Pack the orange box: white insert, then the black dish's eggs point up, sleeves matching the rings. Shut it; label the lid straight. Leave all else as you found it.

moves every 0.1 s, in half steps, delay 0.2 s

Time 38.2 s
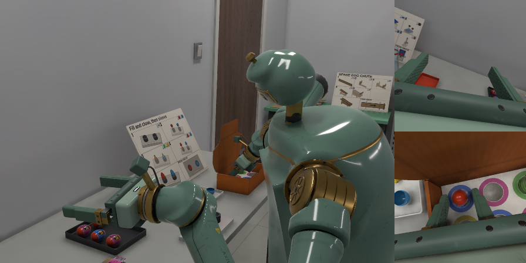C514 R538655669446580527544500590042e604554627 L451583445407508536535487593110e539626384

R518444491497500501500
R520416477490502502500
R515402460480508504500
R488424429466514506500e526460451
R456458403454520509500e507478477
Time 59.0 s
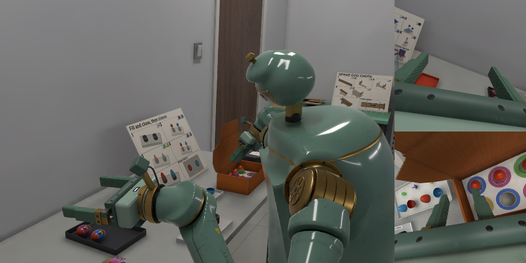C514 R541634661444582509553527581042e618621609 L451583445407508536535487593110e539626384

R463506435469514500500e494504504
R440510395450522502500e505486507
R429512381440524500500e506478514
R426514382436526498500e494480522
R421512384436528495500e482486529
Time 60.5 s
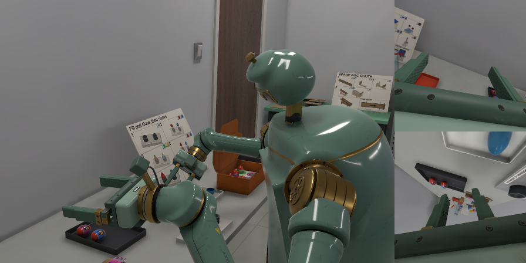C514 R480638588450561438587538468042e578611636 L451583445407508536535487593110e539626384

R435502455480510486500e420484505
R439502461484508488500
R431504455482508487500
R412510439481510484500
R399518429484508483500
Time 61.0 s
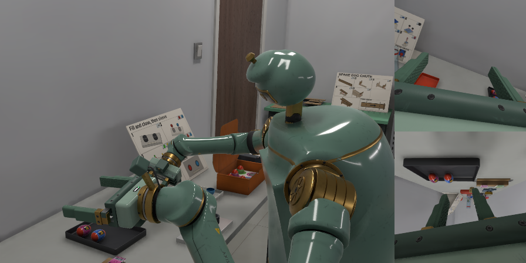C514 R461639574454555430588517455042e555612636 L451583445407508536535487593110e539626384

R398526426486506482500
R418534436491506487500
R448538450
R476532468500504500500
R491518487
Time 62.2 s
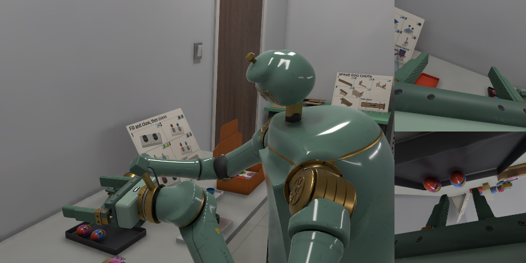C514 R437650555457553427586500450042e529626617 L451583445407508536535487593110e539626384

R482538469500498500500
R486534473
R490526480
R494518486
R496510494
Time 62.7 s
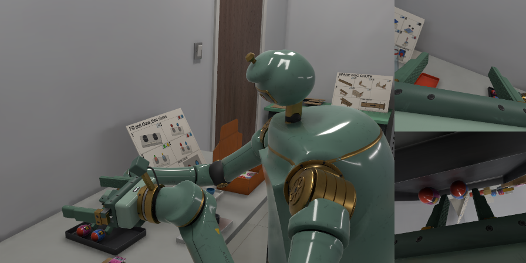C514 R433658549459553426587499451042e525630609 L451583445407508536535487593110e539626384

R499504497500500500487
hold
hold
hold
R501494503
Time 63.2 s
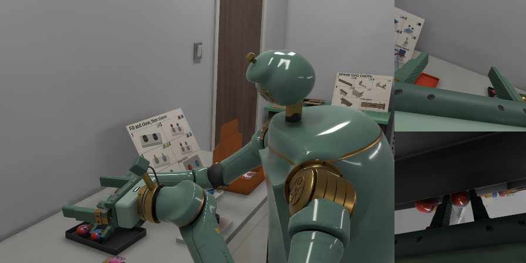C514 R432660547459553426587500451032e525631608 L451583445407508536535487593110e539626384

R506470510
R513444520
R529424536502498505500
R547416554505496509500e540466560
R567432573507494512500
R581458584511494514500
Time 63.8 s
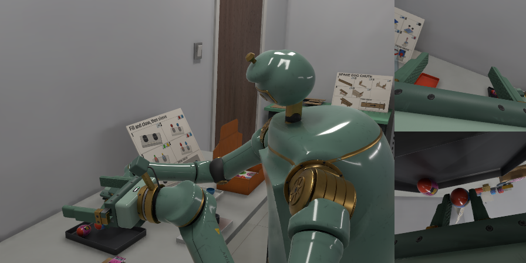C514 R437647554458553427587503451032e530625618 L451583445407508536535487593110e539626384

R591476591514492516500
R589486586518490518500
R570492565517492515500
R548496543513494511500
R537500534509494509500
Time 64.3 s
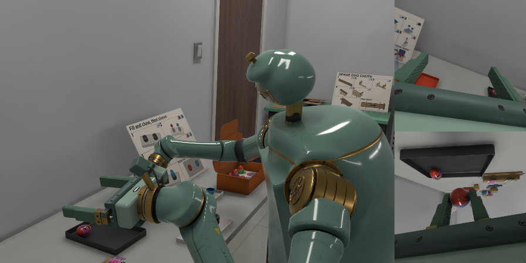C514 R459638576454556432588522458032e555609636 L451583445407508536535487593110e539626384

R535500533510494507500
R537498534510494507500
R540498533512494508500e545476508
R545500535517492511500e559534493
R551502542519492511500
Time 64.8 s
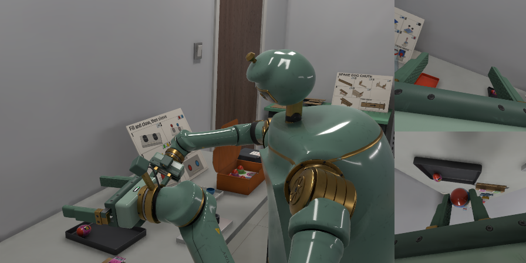C514 R469637585452559435588533465032e566597641 L451583445407508536535487593110e539626384

R551500545518494513500
R566504552526492515500
R587508567538486518500
R600510578546482520500e605534453
R605508582550480520500e604526446
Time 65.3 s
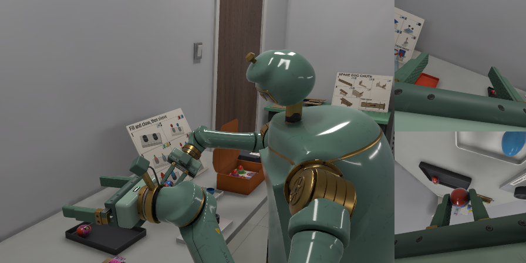C514 R485638597449565444585550481032e588612633 L451583445407508536535487593110e539626384

R604504588554478517500
R598500592555476516500
R594494599558474513500
R591490602559474511500
R587488605559474507500e536516458
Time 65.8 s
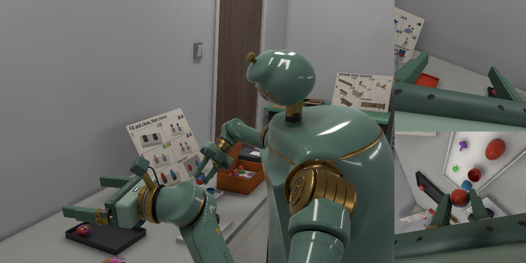C514 R513638620445577468573563526032e612617618 L451583445407508536535487593110e539626384

R586486606558476504500e523520462
R586486611559476502500e517522466
R585486608558476499500e507524472
R585488608555478496500e494530479
R585494608552482494500e483536485
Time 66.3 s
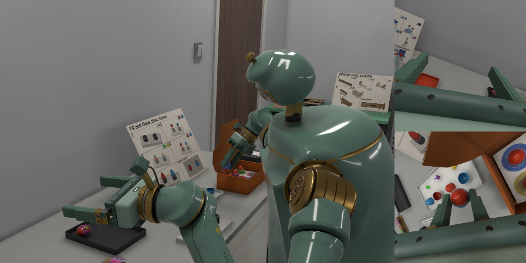C514 R537633649444583499557539572032e618621608 L451583445407508536535487593110e539626384

R577516598545484495500e470548483
R566546583538488494500
R543562554525494494500
R516564521511498496500
R503548504e473536478
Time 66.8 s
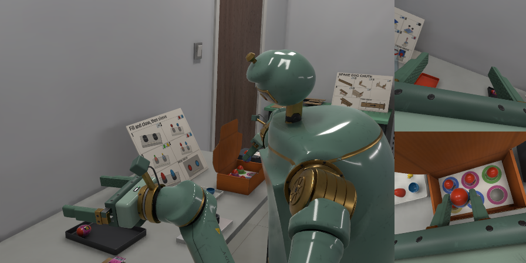C514 R557638674446580524544502590032e610634604 L451583445407508536535487593110e539626384

R501524498500502500500
hold
hold
hold
hold
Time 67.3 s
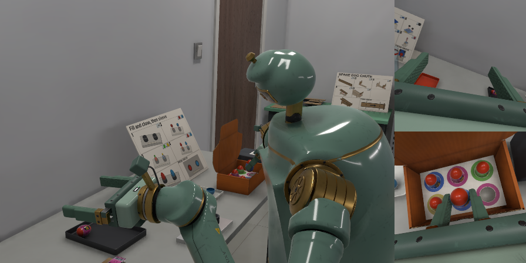C514 R558646675446580526543500590032e607638601 L451583445407508536535487593110e539626384

hold
R500502500
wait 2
R500502500
R498516499
R499530497
R499532497
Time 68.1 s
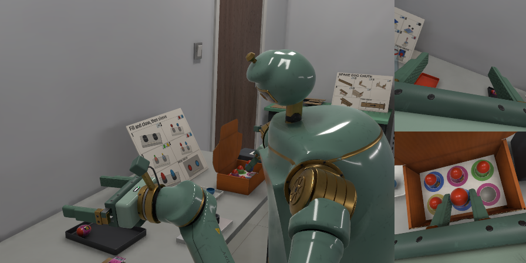C514 R558647675446580526544500590032e606639600 L451583445407508536535487593110e539626384

R500530500
R500526500
R500518500
R501510498e489510495
R501502498500500500510
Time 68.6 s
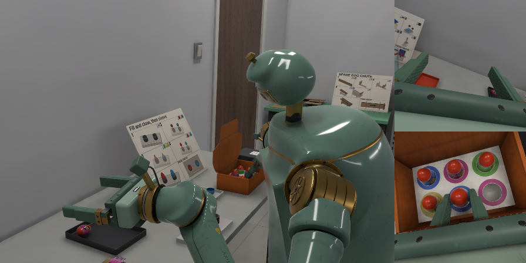C514 R558655674446580526543500590032e603643597 L451583445407508536535487593110e539626384

R500500500
R502494501
R509472495
R516444490
R511416477494502504500
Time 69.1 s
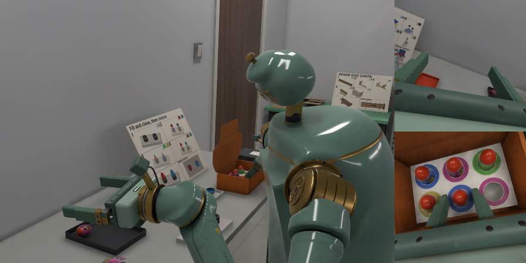C514 R558655674446580526543500590042e604642597 L451583445407508536535487593110e539626384

R498402459483506507500e563436522
R462420437472510511500e550442520
R432446425466512515500e530458517
R450472447477508511500e499492511
R483490481491502505500e472522507
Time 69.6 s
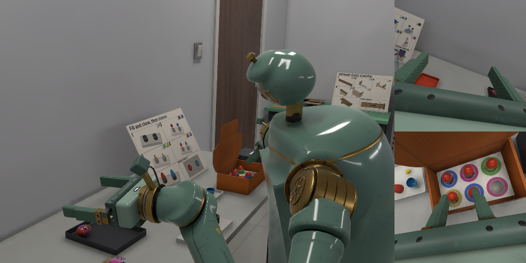C514 R554634663443580518549515586042e617629602 L451583445407508536535487593110e539627384

Re459532507
R493498496497500501500e461528508
R461492466482506505500e480508510
R422484431464514509500e498488517
R404484413453518510500e501480525
